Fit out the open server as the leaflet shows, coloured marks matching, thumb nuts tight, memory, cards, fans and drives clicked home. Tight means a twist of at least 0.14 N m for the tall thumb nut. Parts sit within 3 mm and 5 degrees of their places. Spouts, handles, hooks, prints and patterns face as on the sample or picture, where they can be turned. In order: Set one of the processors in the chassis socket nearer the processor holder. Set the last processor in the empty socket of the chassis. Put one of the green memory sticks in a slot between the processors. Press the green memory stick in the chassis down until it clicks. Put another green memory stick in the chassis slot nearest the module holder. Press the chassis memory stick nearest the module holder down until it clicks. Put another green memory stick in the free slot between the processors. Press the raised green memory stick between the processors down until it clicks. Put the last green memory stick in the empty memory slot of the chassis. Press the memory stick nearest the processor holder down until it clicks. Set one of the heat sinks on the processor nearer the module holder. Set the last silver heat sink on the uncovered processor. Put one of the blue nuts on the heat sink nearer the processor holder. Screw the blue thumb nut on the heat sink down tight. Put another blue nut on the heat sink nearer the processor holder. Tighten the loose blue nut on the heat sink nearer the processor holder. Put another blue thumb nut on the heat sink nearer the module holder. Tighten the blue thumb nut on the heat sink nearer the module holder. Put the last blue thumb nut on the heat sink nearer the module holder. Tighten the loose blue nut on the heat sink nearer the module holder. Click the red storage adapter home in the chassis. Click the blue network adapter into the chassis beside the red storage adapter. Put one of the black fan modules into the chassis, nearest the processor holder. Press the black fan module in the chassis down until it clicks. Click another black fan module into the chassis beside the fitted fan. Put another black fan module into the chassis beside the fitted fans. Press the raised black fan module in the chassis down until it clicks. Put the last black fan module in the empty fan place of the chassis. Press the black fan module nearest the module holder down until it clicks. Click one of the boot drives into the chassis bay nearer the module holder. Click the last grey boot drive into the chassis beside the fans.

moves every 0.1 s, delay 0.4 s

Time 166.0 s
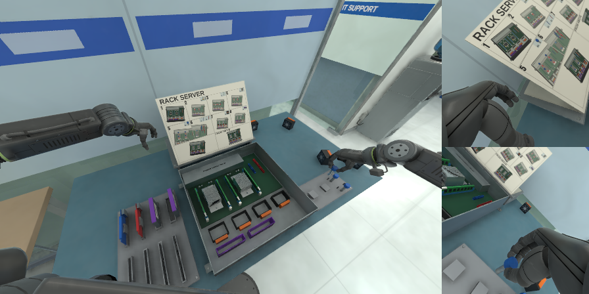C546 R613621338500600500445500584014t513526604i521552606m505553605r492535547l482535543e628558247 L428604358500600500493500400057t513496605i520425605m506426605r492466556l482467550e381545275

R422500490499459501500
R422500489499459501500
R422500489499459501500
R422501489499459501500e467511549
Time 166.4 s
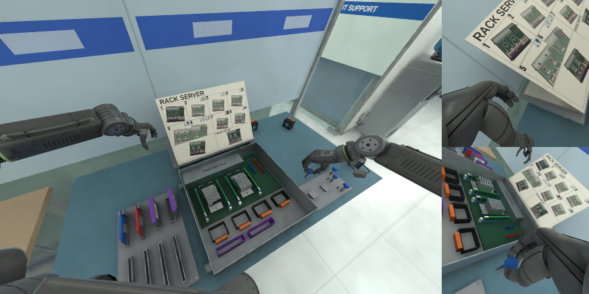C546 R586621334500600500412500548014t513526604i521552606m505553605r492535547l482535543e626561254 L428604358500600500493500400057t513496605i520425605m506426605r492466556l482467550e381545275

R423504489499459501500e460510552
R427508490500461501500e454512551
R434513491500465500500e452514545
R451518493500474500500e459515533
